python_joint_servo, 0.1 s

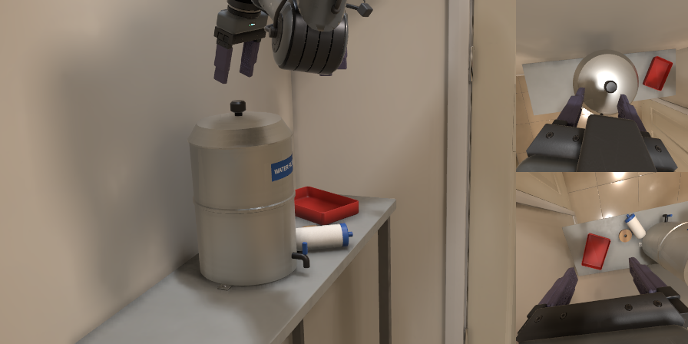R joints 42 76 -65 104 -71 -15 113, 363 -453 1085, 0 0 -100, 0 100 0, 94. L joints 18 -4 -54 97 25 -94 14, 438 -94 1127, 31 -13 -94, -29 -96 4, 62. Torso joints 695. Base. Camera -231 1176 1323, 43 -86 -27, -90 -43 -6
right.servo_j([0.738, 1.333, -1.140, 1.815, -1.234, -0.262, 1.966])
right.gripper.move(0.094)
left.servo_j([0.308, -0.065, -0.943, 1.697, 0.439, -1.649, 0.240])
left.gripper.move(0.062)
torso.move(0.695)
base.move(0.000, 0.000, 0.000)

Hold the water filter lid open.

right.servo_j([0.738, 1.333, -1.141, 1.815, -1.234, -0.263, 1.967])
left.servo_j([0.251, -0.005, -0.986, 1.747, 0.415, -1.487, 0.208])
